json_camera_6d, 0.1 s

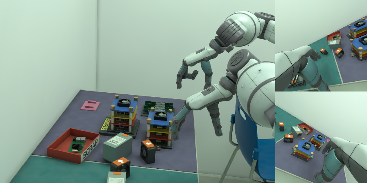R 220 -23 1433, -6 93 36, -98 -12 16, 58, tips 21 5 153, 21 111 155, 9 54 92. L 187 127 1129, -5 93 36, 99 0 16, 119, tips 22 14 152, 30 -130 154, 6 -130 154. Camera 695, 5 -93 -36
{"right": {"position": [0.220, -0.023, 1.433], "rotation": [-0.196, 0.339, -0.920, -0.979, -0.125, 0.162], "gripper": 0.058, "thumb": [0.021, 0.005, 0.153], "index": [0.021, 0.111, 0.155], "middle": [0.009, 0.054, 0.092]}, "left": {"position": [0.187, 0.127, 1.129], "rotation": [-0.146, -0.366, 0.919, 0.988, -0.003, 0.156], "gripper": 0.119, "thumb": [0.022, 0.014, 0.152], "index": [0.030, -0.130, 0.154], "middle": [0.006, -0.130, 0.154]}}

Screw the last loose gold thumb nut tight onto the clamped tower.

{"right": {"position": [0.234, -0.034, 1.449], "rotation": [-0.141, 0.346, -0.928, -0.989, -0.097, 0.114], "gripper": 0.058, "thumb": [0.021, 0.005, 0.153], "index": [0.021, 0.111, 0.155], "middle": [0.009, 0.054, 0.092]}, "left": {"position": [0.187, 0.127, 1.129], "rotation": [-0.146, -0.365, 0.920, 0.988, -0.003, 0.156], "gripper": 0.119, "thumb": [0.022, 0.014, 0.152], "index": [0.030, -0.130, 0.154], "middle": [0.006, -0.130, 0.154]}}
